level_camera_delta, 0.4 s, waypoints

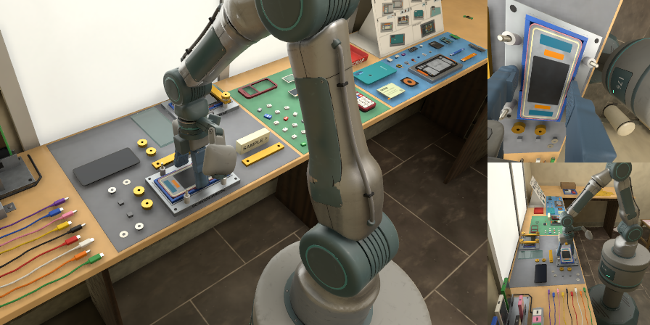R -55 724 705, 11 98 -14, 61 -18 -77, 78. Base. Camera 760, 4 68 73, 100 -6 0

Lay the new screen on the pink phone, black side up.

R499493500500500500507
